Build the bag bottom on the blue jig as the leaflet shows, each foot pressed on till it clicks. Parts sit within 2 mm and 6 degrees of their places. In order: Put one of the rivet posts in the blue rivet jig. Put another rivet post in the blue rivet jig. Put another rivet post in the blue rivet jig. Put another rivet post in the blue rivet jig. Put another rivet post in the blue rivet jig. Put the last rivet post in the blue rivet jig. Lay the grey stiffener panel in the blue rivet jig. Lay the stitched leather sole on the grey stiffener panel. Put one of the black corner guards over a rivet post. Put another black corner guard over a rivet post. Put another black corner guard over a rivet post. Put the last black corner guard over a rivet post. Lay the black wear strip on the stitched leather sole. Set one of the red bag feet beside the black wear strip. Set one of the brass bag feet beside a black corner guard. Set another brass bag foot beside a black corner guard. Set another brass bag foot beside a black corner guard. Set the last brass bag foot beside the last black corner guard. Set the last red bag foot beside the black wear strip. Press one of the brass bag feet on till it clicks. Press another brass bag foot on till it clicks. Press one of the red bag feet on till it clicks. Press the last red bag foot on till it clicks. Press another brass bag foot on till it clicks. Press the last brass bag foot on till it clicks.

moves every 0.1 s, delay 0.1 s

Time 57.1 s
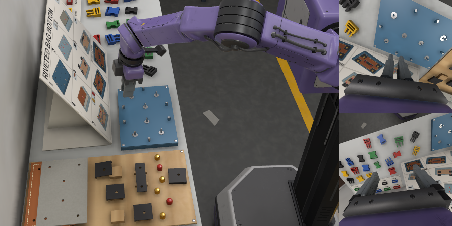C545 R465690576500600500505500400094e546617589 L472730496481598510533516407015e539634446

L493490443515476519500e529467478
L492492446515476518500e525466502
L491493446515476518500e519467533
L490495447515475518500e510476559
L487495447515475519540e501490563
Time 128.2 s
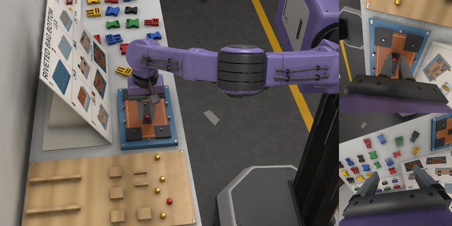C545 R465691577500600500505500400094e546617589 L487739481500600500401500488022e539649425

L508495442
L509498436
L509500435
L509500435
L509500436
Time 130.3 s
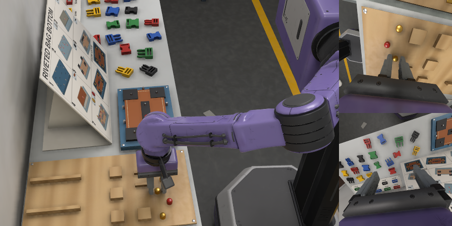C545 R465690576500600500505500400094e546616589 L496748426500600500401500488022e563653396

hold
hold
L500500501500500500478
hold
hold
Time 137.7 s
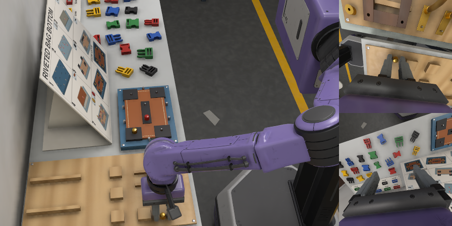C545 R465690576500600500505500400094e546617589 L500749408500600500401500488022e572655390

L500500500500500500478
hold
hold
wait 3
L500491500
L499481503
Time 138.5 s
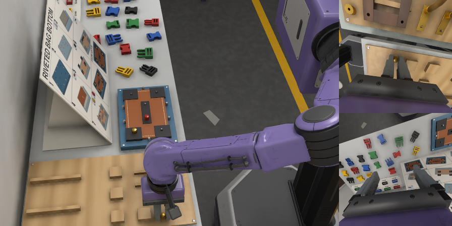C545 R465690576500600500505500400094e546617589 L500748408500600500401500488014e572655390

L496470515
L494467531
L490473547
L487484556
L486495561
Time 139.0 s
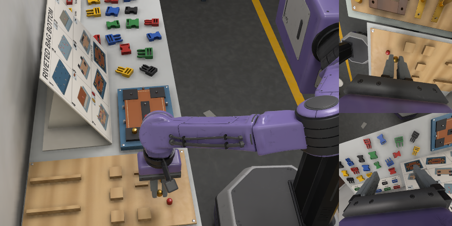C545 R465690576500600500505500400094e546617589 L497737419500600500401500488014e571650392

L485499562
L486500563
L486500562
L486499563
L485500563
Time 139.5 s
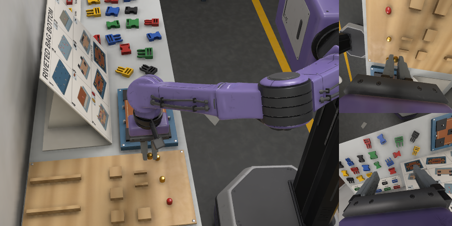C545 R465690576500600500505500400094e546616589 L489736450501600499401500488014e552647407

L485500563
L486500562
L486500562
L486500562
L485500562
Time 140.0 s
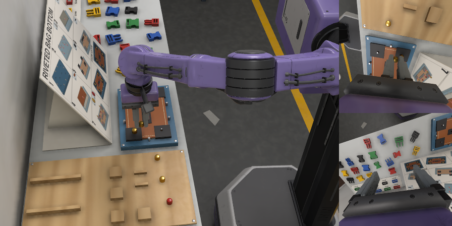C545 R465690576500600500505500400094e546616589 L483736475501600500401501488014e541648422

L485500562
L486499559
L487500555
L489500546
L491500537
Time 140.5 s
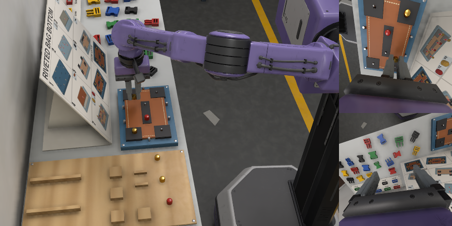C545 R465690576500600500505500400094e546616589 L476736504501600500401501488014e532654449

L493500525
L495501516
hold
L499500502
L500500500
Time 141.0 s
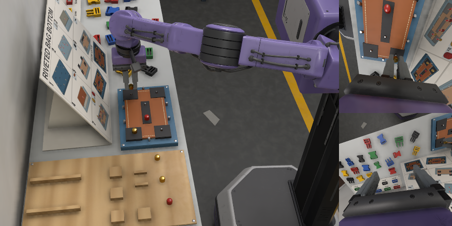C545 R465690576500600500505500400094e546616589 L474736512500600500401500488014e531656456

hold
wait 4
L500508500
L500516500
L500518500
L500513500
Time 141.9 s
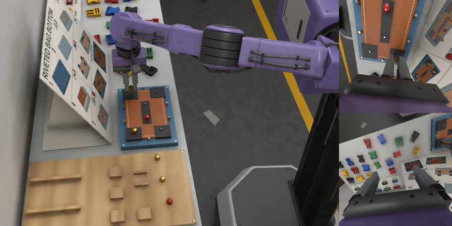C545 R465690576500600500505500400094e546617589 L474739512500600500401500488014e531658456

L500509500
L500507500
L500504500
hold
hold
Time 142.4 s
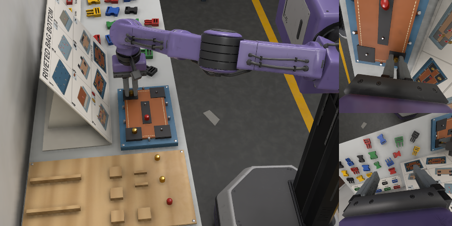C545 R465690576500600500505500400094e546616589 L474743512500600500401500488014e531660457

L500501500500500500510
L500501500500500500508
hold
hold
hold
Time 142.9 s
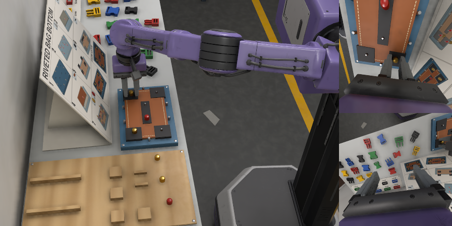C545 R465691576500600500505500400094e546617589 L474744512500600500401500488022e531660457

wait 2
L500493500
L501486497
L506483485e503480482
L512487469
L517492452
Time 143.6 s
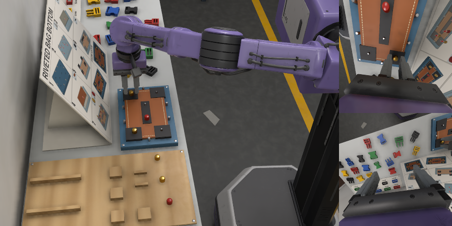C545 R465691576500600500505500400094e546617589 L474740510500600500401500488022e531657455

L520496442
L521498438
L522500437
L522500437
L522501437
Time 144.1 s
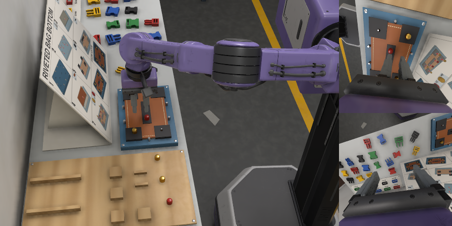C545 R465690576500600500505500400094e546616589 L483738486499600500401499488022e537649431

L521501439
L520503443
L517505451
L514508462
L509509476
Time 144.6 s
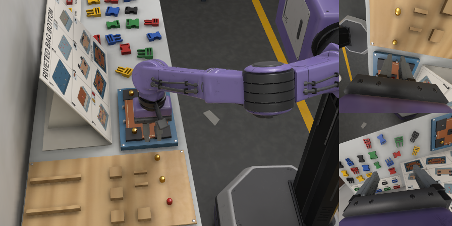C545 R465690576500600500505500400094e546616589 L493738460499600501401500488022e550646410

L505510487
hold
hold
L500501499
hold
